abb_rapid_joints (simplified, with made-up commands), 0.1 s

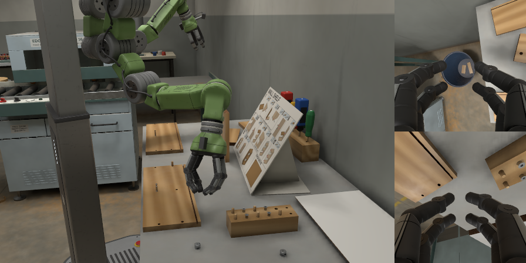R joints 70 -27 59 66 14 -111 18, 124 -585 113, -32 -24 -92, 59 -81 1, 15, tips 18 -15 146, 18 16 147, -18 16 147, -18 -15 146. L joints 11 -7 89 51 47 -129 93, 597 295 411, 49 8 -87, -45 -83 -33, 40, tips 18 28 147, 18 -28 147, -18 -27 147, -18 28 147. Torso joints 780. Base. Camera -281 -1337 553, 44 84 -31, 88 -47 -3
T_ROB_R: MoveAbsJ [69.5,-26.8,59.3,66.0,13.6,-111.3,18.5], v10, fine, tool0;
T_ROB_R: g_MoveTo 14.9;
T_ROB_R: Set_thumb [18.2,-15.3,146.4];
T_ROB_R: Set_index [18.4,15.6,146.5];
T_ROB_R: Set_middle [-18.4,15.6,146.6];
T_ROB_R: Set_ring [-18.4,-15.3,146.4];
T_ROB_L: MoveAbsJ [10.6,-6.9,89.0,50.6,46.8,-129.1,93.3], v10, fine, tool0;
T_ROB_L: g_MoveTo 39.5;
T_ROB_L: Set_thumb [18.4,27.8,146.7];
T_ROB_L: Set_index [18.4,-27.7,146.5];
T_ROB_L: Set_middle [-18.4,-27.5,146.6];
T_ROB_L: Set_ring [-18.4,27.7,146.6];
Set_torso [779.6];
Set_base [0.0,0.0,0.0];

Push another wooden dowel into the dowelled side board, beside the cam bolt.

T_ROB_R: MoveAbsJ [69.7,-26.3,59.0,65.6,13.5,-111.2,18.3], v20, fine, tool0;
T_ROB_R: g_MoveTo 14.7;
T_ROB_R: Set_thumb [18.2,-15.7,146.0];
T_ROB_R: Set_index [18.4,16.0,146.9];
T_ROB_R: Set_middle [-18.4,15.7,146.5];
T_ROB_R: Set_ring [-18.4,-15.0,146.3];
T_ROB_L: MoveAbsJ [10.2,-7.0,89.1,50.7,46.6,-129.1,93.6], v20, fine, tool0;
Set_base [0.0,0.3,0.0];
